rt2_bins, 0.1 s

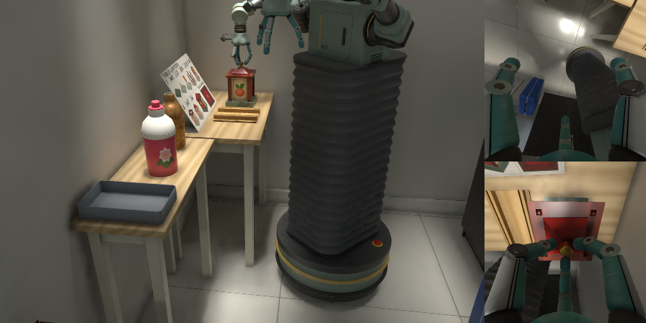R 78 -634 964, 0 0 -100, -97 -23 0, 30, tips 0 -23 146, 20 11 145, -19 11 145. L 448 68 1202, 0 0 -100, 0 -100 0, 142, tips 0 82 147, 71 -41 147, -71 -41 147. Base. Camera 1321 1089 1465, -52 -72 -45, -81 59 -2

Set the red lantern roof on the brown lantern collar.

0 131 135 137 128 128 128 151 128 128 128 128 128 128 128 128 128 128 128 128 128 128 128 0 128 128 128 128 128 128 128 128 128 128 128 128
